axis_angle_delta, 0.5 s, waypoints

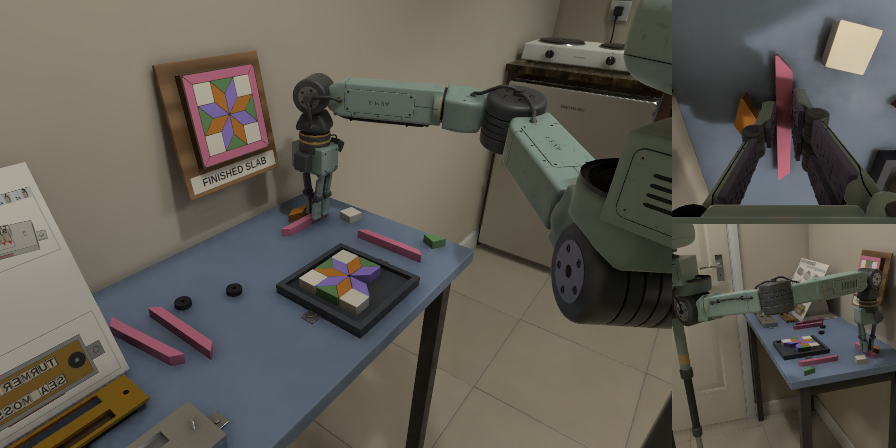R 827 1 31, 0 0 -100, -96 -28 0, 15. Base. Camera 71 487 486, 71 -51 -48, -58 -82 2

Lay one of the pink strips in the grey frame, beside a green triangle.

position: -0.2 0.1 2.0; gripper: 0.8
base: 0.0 0.0 0.0
